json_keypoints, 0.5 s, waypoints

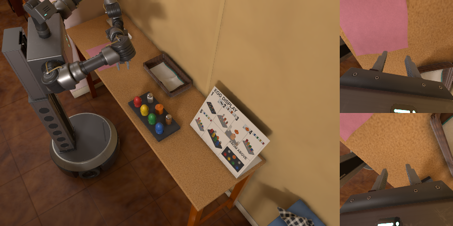R 425 3 124, 0 0 -100, 99 -10 0, 50. L 445 207 123, 0 0 -100, 99 -11 0, 49. Camera 376 -1348 1486, 15 56 -82, 97 -25 1
{"right": {"points": [424.4, 2.8, 243.7, 390.2, 6.8, 123.6, 459.7, -0.3, 123.9]}, "left": {"points": [445.1, 206.6, 242.7, 479.4, 202.8, 122.7, 410.7, 210.6, 122.7]}}

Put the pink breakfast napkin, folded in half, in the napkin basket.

{"right": {"points": [414.1, 6.1, 242.6, 379.3, 10.7, 122.7, 448.6, 2.3, 122.6]}, "left": {"points": [441.9, 209.6, 241.5, 476.2, 205.5, 121.5, 407.6, 214.0, 121.5]}}
